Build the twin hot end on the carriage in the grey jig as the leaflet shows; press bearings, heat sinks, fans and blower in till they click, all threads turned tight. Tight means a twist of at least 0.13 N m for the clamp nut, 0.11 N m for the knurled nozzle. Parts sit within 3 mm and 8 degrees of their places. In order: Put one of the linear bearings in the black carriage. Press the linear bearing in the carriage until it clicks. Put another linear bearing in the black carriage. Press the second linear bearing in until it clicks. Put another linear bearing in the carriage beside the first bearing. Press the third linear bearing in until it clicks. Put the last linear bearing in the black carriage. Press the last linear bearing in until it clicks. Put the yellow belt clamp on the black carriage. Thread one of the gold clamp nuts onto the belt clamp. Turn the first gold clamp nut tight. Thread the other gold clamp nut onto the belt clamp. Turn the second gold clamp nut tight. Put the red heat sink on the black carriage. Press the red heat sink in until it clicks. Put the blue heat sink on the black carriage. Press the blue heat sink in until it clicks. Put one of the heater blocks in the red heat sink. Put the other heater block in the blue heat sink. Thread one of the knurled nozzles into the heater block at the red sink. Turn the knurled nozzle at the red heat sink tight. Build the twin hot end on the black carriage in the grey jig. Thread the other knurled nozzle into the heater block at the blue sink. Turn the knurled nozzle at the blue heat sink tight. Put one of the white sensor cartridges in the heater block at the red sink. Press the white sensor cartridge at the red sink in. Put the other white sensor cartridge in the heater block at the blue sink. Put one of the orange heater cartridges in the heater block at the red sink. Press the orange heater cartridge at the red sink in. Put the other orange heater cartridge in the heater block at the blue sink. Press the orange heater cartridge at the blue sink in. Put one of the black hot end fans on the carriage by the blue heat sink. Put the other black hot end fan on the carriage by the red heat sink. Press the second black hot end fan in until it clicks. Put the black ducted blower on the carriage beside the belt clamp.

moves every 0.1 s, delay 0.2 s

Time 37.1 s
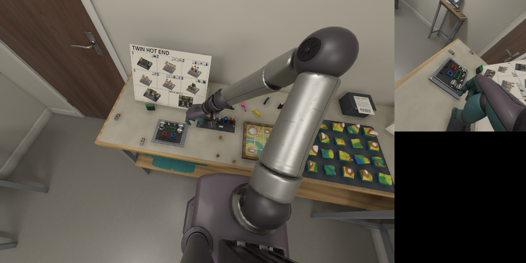C562 R498676357499600500401499517018t515524625i515570626m507543574r490540566l478540559e560552322

R558501508
R556506507
R551513507499499499500
R538519505
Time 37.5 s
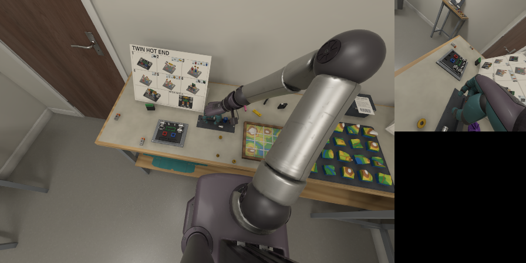C562 R519676361499600501401499515017t515524625i515569625m507543574r490540566l478540559e568551318

R523523503
R510520500
hold
hold
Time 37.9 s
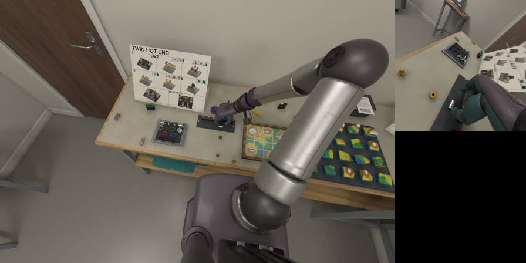C562 R531683363500600500401500514017t515524625i515569625m507543574r490540566l478540559e575556319

R500500499501500500500
hold
hold
hold
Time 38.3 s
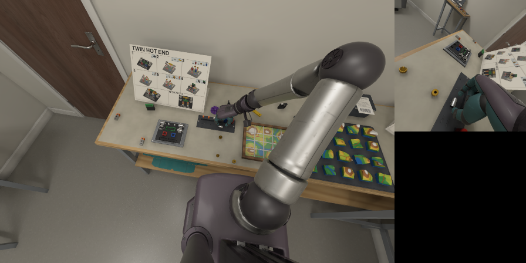C562 R532685362500600500401500514017t515524625i515569625m507543574r490540566l478540559e577558320

hold
hold
R499500499
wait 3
R499505500500502500500
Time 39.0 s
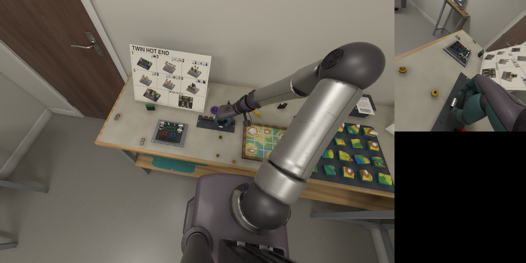C562 R531685362500600500401500514017t515524625i515569625m507543574r490540566l478540559e577558320

R498511501500504500500
R499514501
R500512500
R500507499
hold
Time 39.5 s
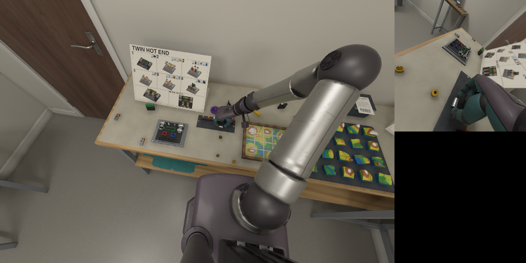C562 R531688363500600500402500518017t515524625i515569625m507543574r490540566l478540559e578561322

hold
hold
Rt500506500i500495500
hold
Ri500495500
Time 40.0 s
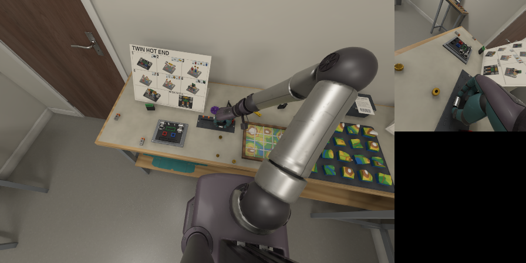C562 R531690363500600500402500518017t515524625i515569625m507543574r490540566l478540559e579562322

Rt500505500i500495500
Rt500506498i500494498
Rt501512496i502488496m500500497r500500497l500500498
Rt502517494i503483494l501500497
Rm500500497r500500497
